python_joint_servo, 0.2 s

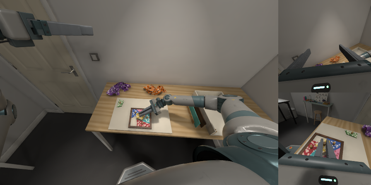R joints 44 54 -81 95 -47 37 -90, 512 -152 946, 5 87 -49, 100 -8 -4, 12. L joints 73 28 -19 135 -114 91 37, 552 75 1558, 67 -70 -24, -72 -69 2, 128. Torso joints 911. Camera 133 -24 1637, 66 -20 -73, -29 -96 0
right.servo_j([0.775, 0.950, -1.411, 1.665, -0.822, 0.638, -1.578])
right.gripper.move(0.012)
left.servo_j([1.266, 0.489, -0.323, 2.361, -1.987, 1.586, 0.638])
left.gripper.move(0.128)
torso.move(0.911)

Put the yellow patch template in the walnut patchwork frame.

right.servo_j([0.765, 0.933, -1.402, 1.631, -0.813, 0.677, -1.615])
right.gripper.move(0.003)
left.servo_j([1.267, 0.489, -0.323, 2.362, -1.987, 1.586, 0.639])
